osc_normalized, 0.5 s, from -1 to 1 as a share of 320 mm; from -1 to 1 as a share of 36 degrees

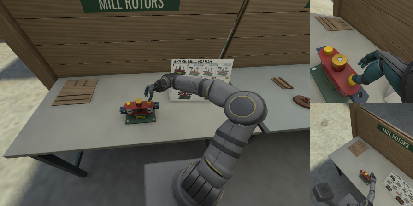R 523 145 148, -14 32 -94, 95 32 -3, 34, tips 13 16 104, 17 62 106, 4 62 105. Base. Head -6 49. Camera 18 151 669, 66 -6 -75, -10 -100 0

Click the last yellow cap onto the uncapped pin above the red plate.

[-0.002, 0.000, -0.015, 0.000, 0.000, 0.000, 0.19, -0.002, 0.005, 0.004, 0.000, 0.000, 0.000, 0.000, 0.000, 0.000, 0.000, 0.000, 0.000, 0.000, 0.000]
